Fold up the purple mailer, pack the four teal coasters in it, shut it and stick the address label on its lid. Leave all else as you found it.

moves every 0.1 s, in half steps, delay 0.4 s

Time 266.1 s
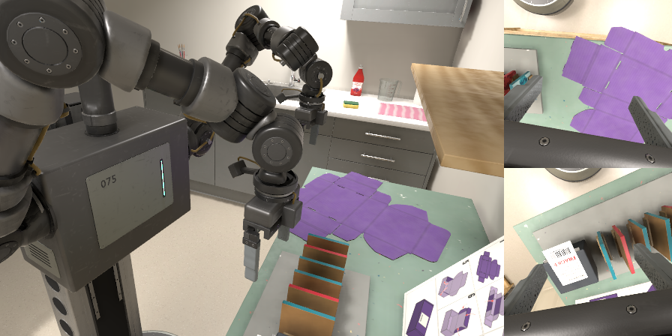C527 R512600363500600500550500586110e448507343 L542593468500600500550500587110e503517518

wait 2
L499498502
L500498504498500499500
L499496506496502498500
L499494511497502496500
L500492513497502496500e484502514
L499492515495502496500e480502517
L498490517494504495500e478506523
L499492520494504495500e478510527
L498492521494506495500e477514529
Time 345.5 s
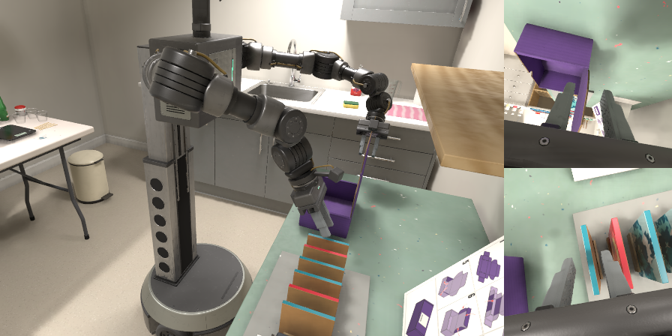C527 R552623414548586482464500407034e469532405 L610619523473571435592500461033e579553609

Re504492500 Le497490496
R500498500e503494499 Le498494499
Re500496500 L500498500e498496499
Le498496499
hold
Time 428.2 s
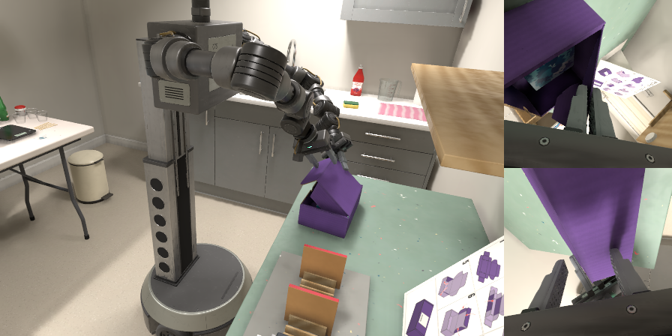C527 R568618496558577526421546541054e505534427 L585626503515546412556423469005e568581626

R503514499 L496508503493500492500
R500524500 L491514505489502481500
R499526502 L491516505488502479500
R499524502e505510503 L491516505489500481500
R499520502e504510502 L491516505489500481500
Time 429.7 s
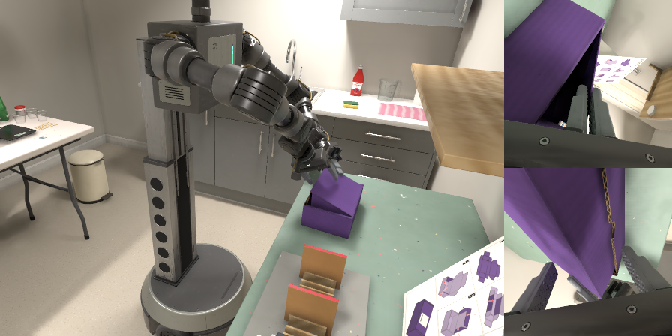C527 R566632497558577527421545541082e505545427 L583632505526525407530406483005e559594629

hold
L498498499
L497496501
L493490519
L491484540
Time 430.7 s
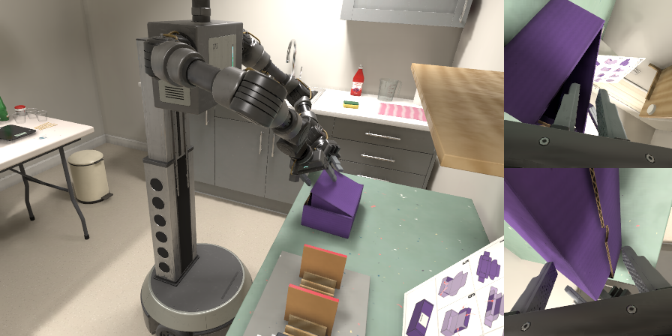C527 R566633497558577526421546541083e505546427 L582631509526525407530406483022e559593634

R495526502 L530482502530486530490e544436488
R497528501 L531480486540484537500e555426465
R498526499 L531480486541484538487e557420448
R500520500 L530478488541484538500e556414432
R500514500 L530476493541484538497e550410416
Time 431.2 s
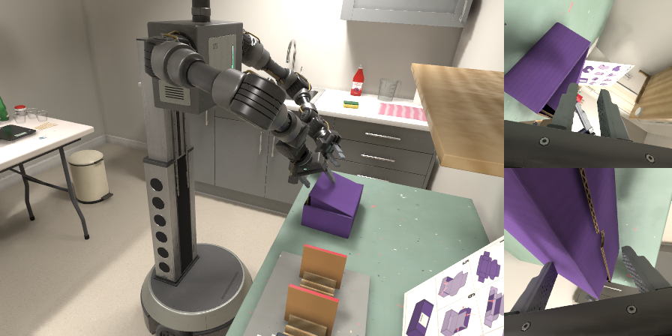C527 R565636497558577526421546541083e505548427 L588627523529528408537408484026e560586646

L528478494541482538500e542410405
R496496498 L529476492541482538494e532414393
R481456489 L527476491543484539500
R469416473498500499497e475432465 L521476493540486535500
R460414449495502496500e455430451 L509480495526490524500
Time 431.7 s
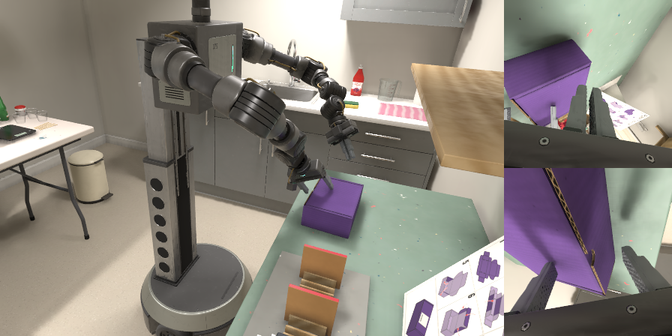C527 R565642498558577526421546541083e505553428 L597620520523570433571441462006e576561627

R459436429493504492493e435452446
R461456407489506486500e412474434
R463472393486508484496e392500434
R463480384484510483500e372528435 L501502498
R464480382485510481495e365530445
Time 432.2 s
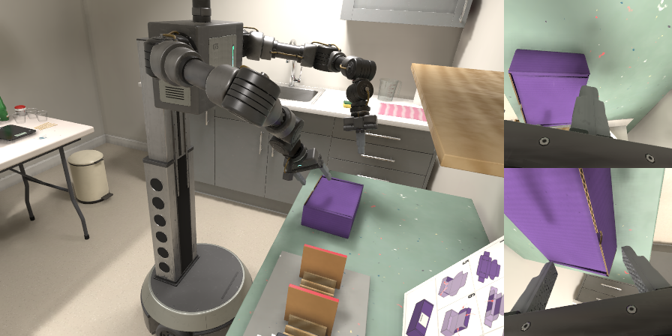C527 R558628489560576524422548541076e495541418 L602615519507591459588476460000e579546605

R463480381485508481500e364518455
R462478383485508481496e367510468
R460482387485508481500e372510479
R458484390485508481496e378508489
R455488389485510481500e387508498
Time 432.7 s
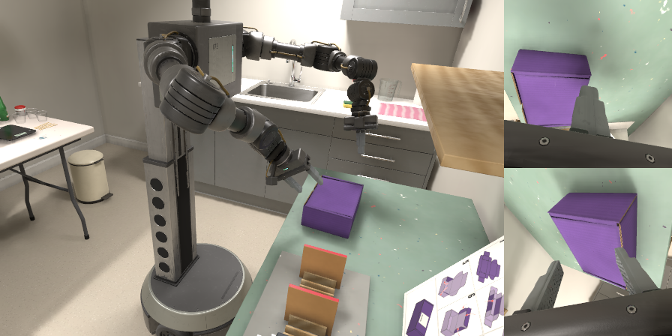C527 R549621463571569511433563539066e469543404 L602615519506591459588476460000e579547605

R452490389485510481496e398502503
R448494392485508481500
R447496394485508481496
R444498397484508483500
R441500398484508483496
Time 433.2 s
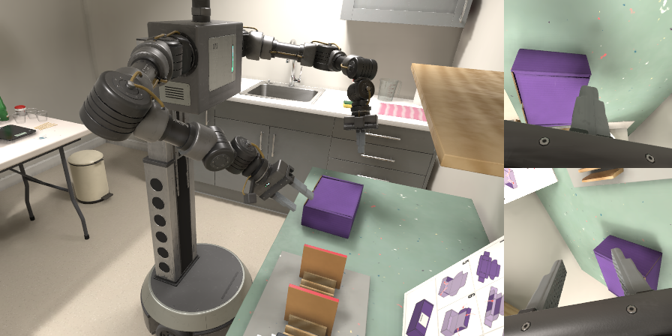C527 R537616429583555494449579533054e431545400 L602615519506591459588476460000e579546605

R438504400486510482500
R435508401486510482495
R432510402485508481500
R432512402484508483496
R431514404486510484500
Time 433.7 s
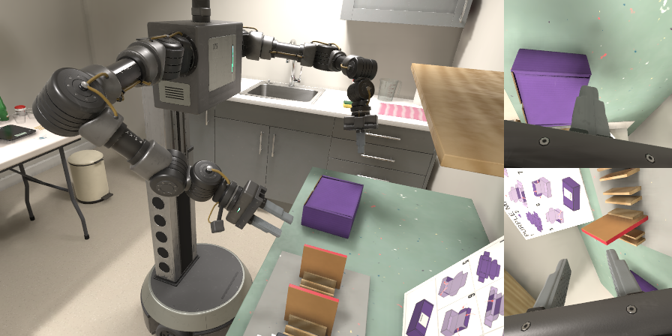C527 R523615403589541483463590525046e415545402 L602615519507591459588476460000e579547605

R431514404486510482496
R428514402485510481500e524554501
R434516407484508483500e523570507
R448526414487508485500e529586514
R470536425489508486500e530608526
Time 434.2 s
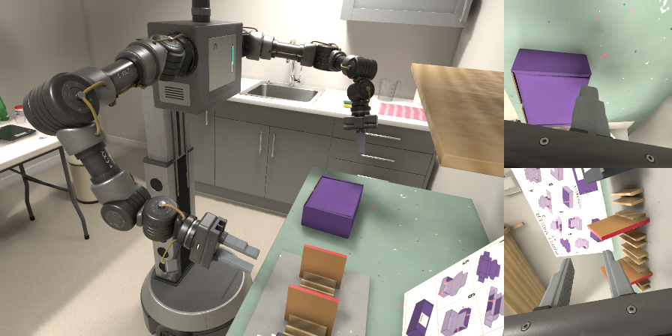C527 R505618376593523471480597514037e412547403 L602615519507591459588476460000e579547605

R504552446494506490500e532618536
R533564465497504496497e542620545
R536556477e542602545
R517532488501506498500
hold
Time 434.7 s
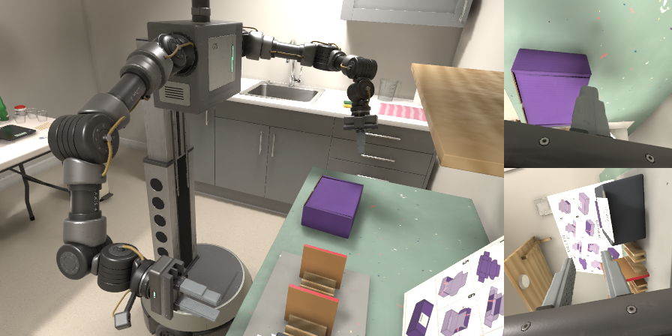C527 R490625351593505464496600501033e421574408 L602615519507591459588476460000e579547605

hold
hold
hold
hold
hold
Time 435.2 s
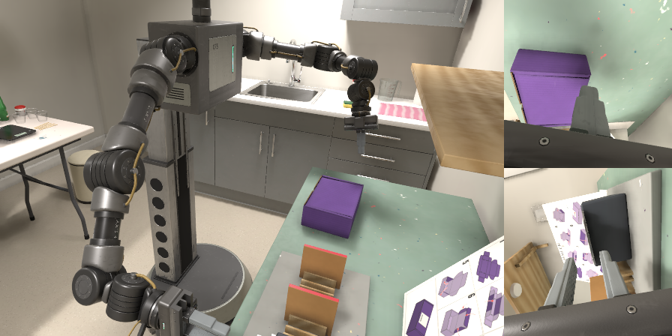C527 R495634347592503462497600501030e426588414 L602615519506591459588476460000e579547605

hold
L498498504
R500498500
R500498500
hold
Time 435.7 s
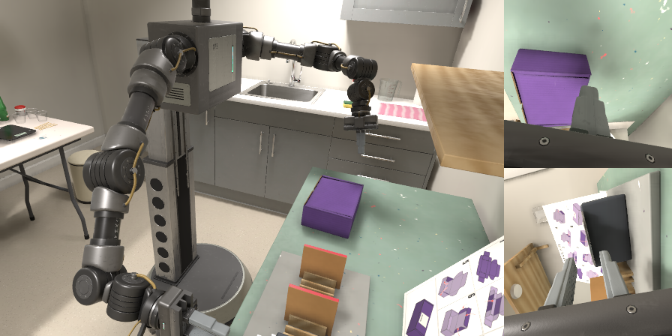C527 R495635347592503462497600501030e426588414 L602615519506591459588476460000e579547605

hold
R531500486
R562500475
R570502472
R554504475499500502470
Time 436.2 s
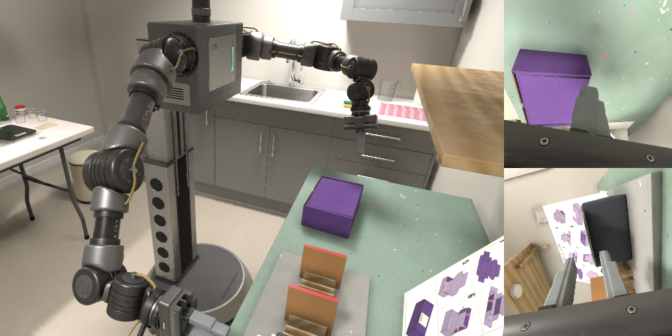C527 R495634347592503462497600501030e426588414 L602615519507591459588476460000e579547605

R529504487502500501500
hold
hold
hold
hold
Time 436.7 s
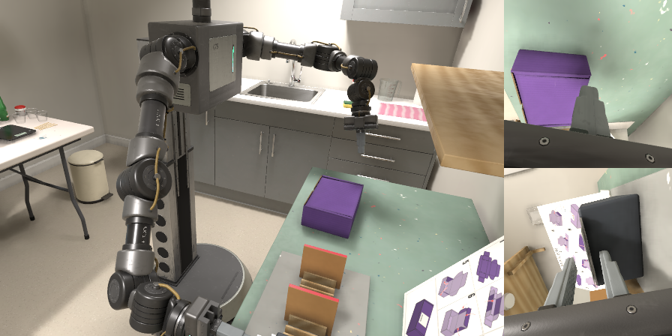C527 R509635341592503462497600501028e440597420 L603615519506591459588476460000e579547605

R500496500
R503480499498500499500e480468477 L499500502
R503464499
R499456502500500500500
R496452507
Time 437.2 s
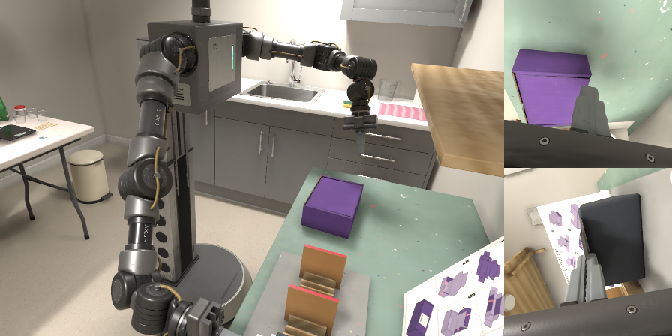C527 R509635341592504462497600502000e441597420 L602615519506591459588476460000e579547605

R502444519501500503500
R508440538502500505500
R510442552504498506500
R518448571504498506500
R532454589504498506500
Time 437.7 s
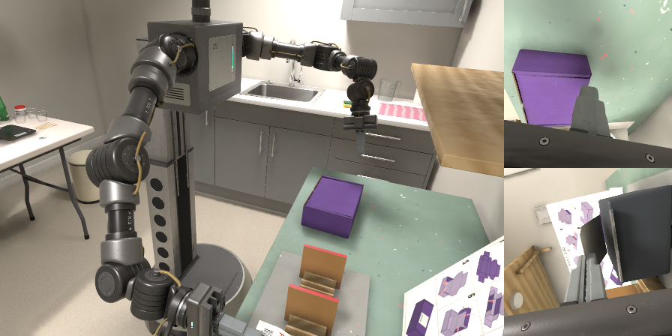C527 R509624342592503461497600501000e431580409 L602615519506591459588476460000e579547605

R542462601502498505500
R546472605
R547476608501498503500
R547476608
R546476605503500504500
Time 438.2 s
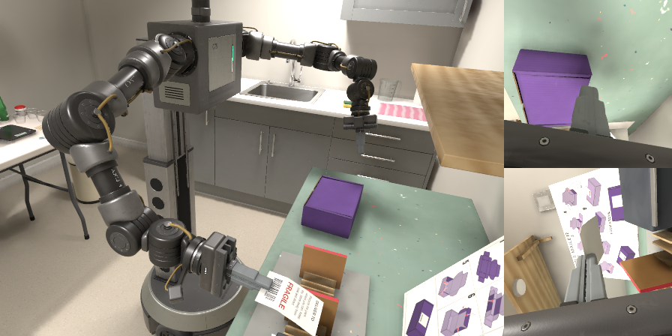C527 R514611359592510461491600504000e418556403 L602615519506591459588476460000e579547605

R545480604
R546482605501500503500e537528498
R546488605503500504500e552536499
R546490605503500504500
R545496604502500505500
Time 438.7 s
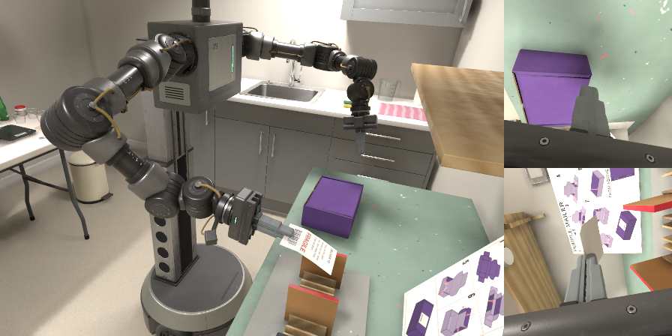C527 R527603391591513461488599505000e419555402 L602615519507591459588476460000e579546605

R545500607502502505500
R546502605502502505500
R545508607504502506500e581620558
R545512607503502508500e569648590
R544516606503502508500e560666627
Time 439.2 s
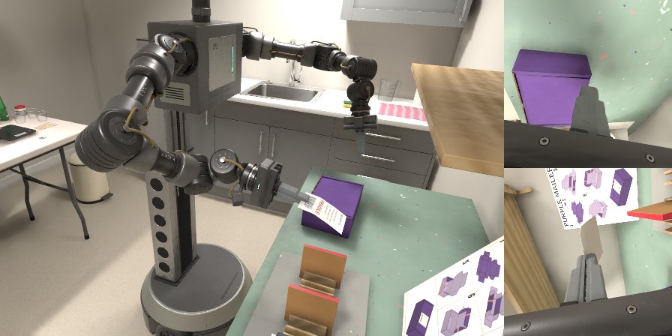C527 R540602420590518460483598507000e436569404 L602615519507591459588476460000e579547605

R544518606503502508500e552668666
R544520606503504508500e549654700 L485504472500498500500
R543520603503504508500e544622720 L466512432500496500500
R542522601501504507500e535584718 L456518407
R543526599501504507500e528552706 L451518400500496500500
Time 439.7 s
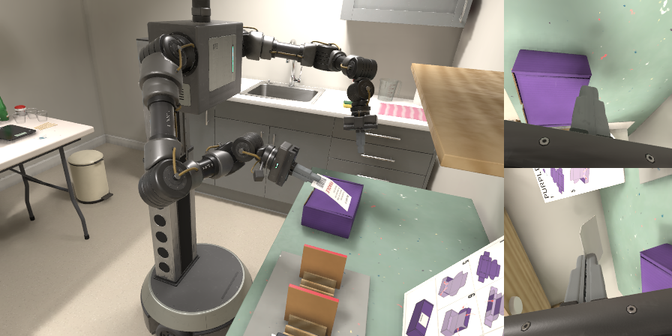C527 R552605449588527461476596511000e454608433 L602615519507591459588476460000e579547605

R544536593500502504500e511526668 L452518403
R547550590501500503500e494514635 L451518405500496500500
R534538563e490504584 L466510434
R514516527e493500532 L485502471
hold
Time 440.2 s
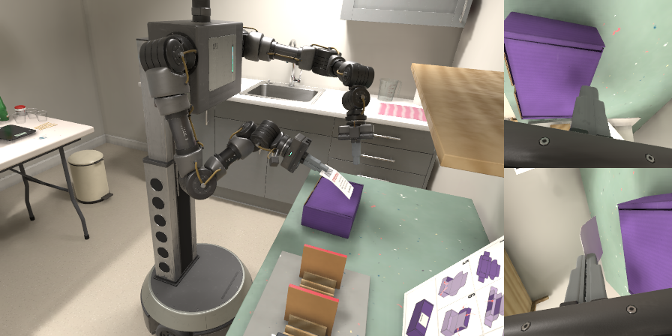C527 R564613476584534459469594514000e462629487 L591619496507591459590476462000e573549584

hold
L501500503
hold
R500504500 L499502497
R500522500500502500500 L502512487
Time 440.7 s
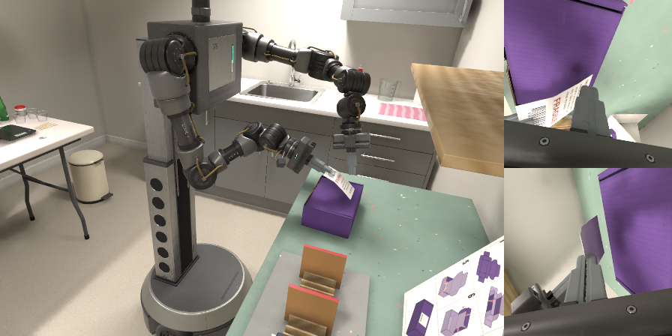C527 R568618484584534459469594514000e461629498 L587621488508591460590476464000e570550575

R500536500 L499524479
R499536502 L489530472
R496532503 L483532471
R494530504 L481530475
R491526505 L484528479
